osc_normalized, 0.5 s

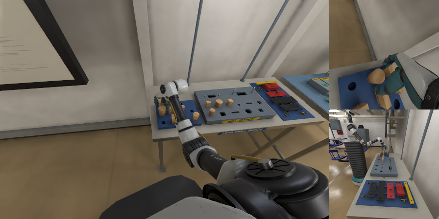R 577 -231 80, 0 -1 -100, 88 47 0, 73, tips 15 3 124, 23 91 126, 6 91 125, -10 40 66, -21 39 59. Base. Head -23 49. Camera 64 -34 672, 61 -25 -75, -39 -92 0

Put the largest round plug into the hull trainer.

[-0.023, 0.010, -0.169, 0.013, -0.003, 0.000, -0.12, 0.001, 0.066, 0.000, 0.000, -0.045, 0.000, 0.000, -0.063, 0.000, 0.000, 0.000, 0.000, 0.000, 0.000, 0.000, 0.000, 0.000, 0.000, 0.000, 0.000]
